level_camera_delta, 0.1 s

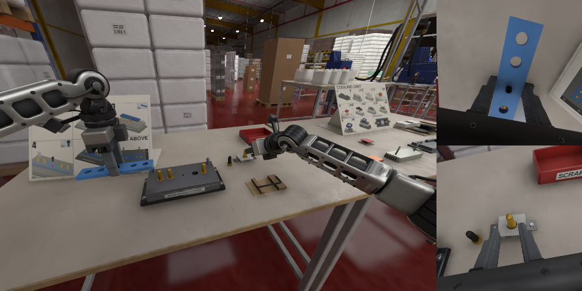R 134 299 551, -33 57 75, 92 0 40, 29. L -275 246 361, 0 100 0, -27 0 96, 40. Base. Head -5 27. Camera 1219, 0 45 89, 100 0 0

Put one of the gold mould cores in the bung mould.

R497507509500500500500 L500498500500500500490 B500500500 E500500
